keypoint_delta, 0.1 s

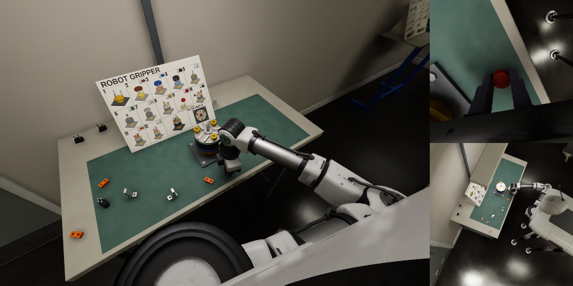R 51 601 348, 0 100 0, 27 0 -96, 25. Base. Head -21 51. Camera 1470, 0 78 63, 100 0 0

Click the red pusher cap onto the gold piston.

R500459500507500476493500524 B500500500
